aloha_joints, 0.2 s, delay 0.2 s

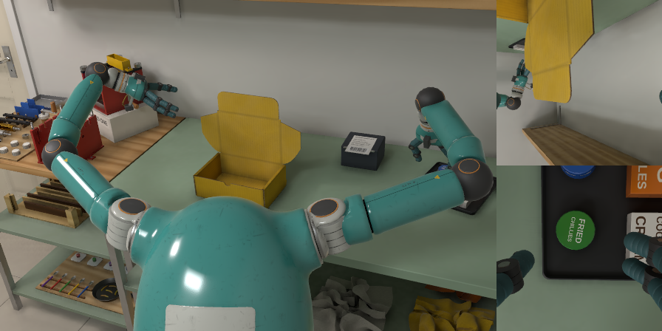R joints 121 111 -77 96 -88 86 -47, 514 -536 111, 30 -18 -94, -50 -87 1, 72, tips 0 -45 145, 12 43 147, -12 44 147. L joints 118 82 -57 66 -36 80 30, 620 239 271, 22 -86 -46, 98 20 9, 126, tips 0 75 145, 12 -74 146, -12 -73 146. Torso joints 328. Base. Camera -953 -219 942, 86 13 -49, 11 -99 -7
[2.055, 1.428, -0.994, 1.156, -0.620, 1.388, 0.525, 1.00, 0.000, 0.075, 0.145, 0.012, -0.074, 0.146, -0.012, -0.073, 0.146, 2.117, 1.936, -1.348, 1.677, -1.537, 1.504, -0.813, 0.57, 0.000, -0.045, 0.145, 0.012, 0.043, 0.147, -0.012, 0.044, 0.147, 0.328, 0.000, 0.000, 0.000]

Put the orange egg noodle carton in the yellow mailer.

[2.057, 1.428, -0.994, 1.154, -0.620, 1.390, 0.526, 1.00, 0.000, 0.075, 0.145, 0.012, -0.074, 0.146, -0.012, -0.074, 0.146, 2.214, 1.855, -1.538, 1.322, -1.566, 1.448, -1.065, 0.57, 0.000, -0.045, 0.145, 0.012, 0.044, 0.147, -0.012, 0.044, 0.147, 0.327, 0.000, 0.000, 0.000]
